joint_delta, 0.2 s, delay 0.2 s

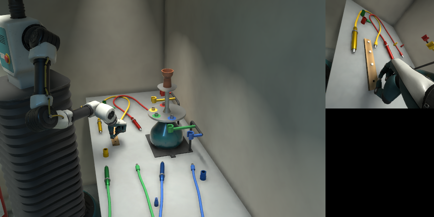R joints -35 31 120 32 -45 -12, 263 -296 38, 0 -1 -100, 91 41 0, 0, tips 18 34 106, 19 54 108, 6 43 65, -10 40 58, -21 40 53. Torso joints 432. Base. Camera -594 -1489 922, 64 63 -44, 71 -71 1

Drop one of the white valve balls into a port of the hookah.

R505628574430460625499t500504497i502492496m500502498r500501499l500501499 B500500500
